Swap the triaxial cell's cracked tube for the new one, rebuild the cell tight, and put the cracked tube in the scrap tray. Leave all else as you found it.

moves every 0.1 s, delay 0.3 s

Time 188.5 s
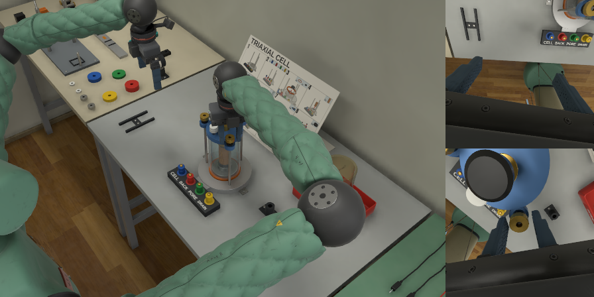C545 R507732490500600500596500529038e548663371 L449703528500600500547500412110e333691550

R500498499500447501500e504520508
R500498499500446500500
R499499499500446500500
R500499498500445500500e503518507
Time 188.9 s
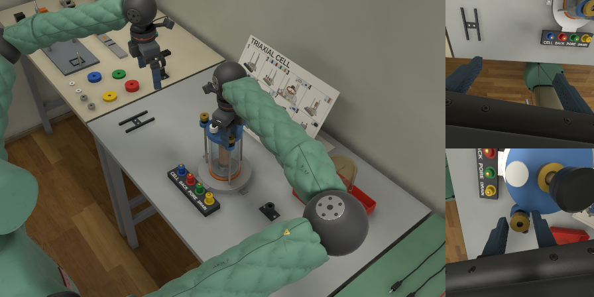C545 R507731490500600500553500585038e551671371 L449703528500600500547500412110e333691550

R500499498500446500500
R499498498500446500500
R500499499500446500500e501516509
R500499499500450500500
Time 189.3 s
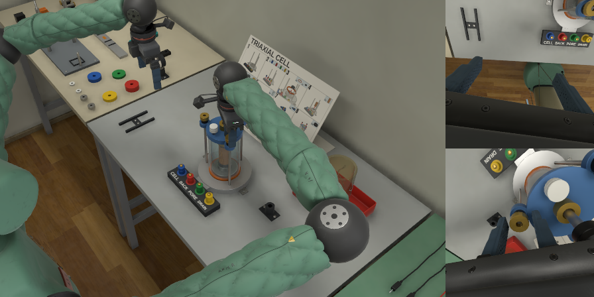C545 R507732490500600500465500594038e553677372 L449703528500600500547500412110e333691550

R499498499500469500500
R499499498500488500500
R500499498
hold
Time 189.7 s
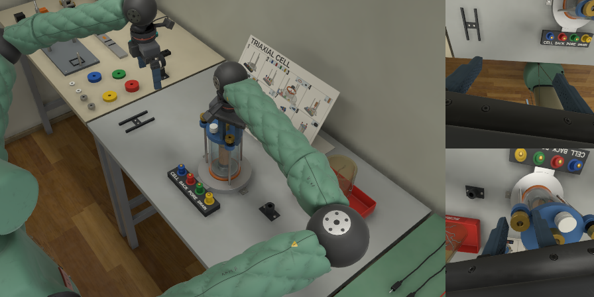C545 R507732490500600500413500550038e554683373 L449703528500600500547500412110e333691550

R500498499500501500462
R500499499500502500500
R500499498500504500500
R500499498500510500500
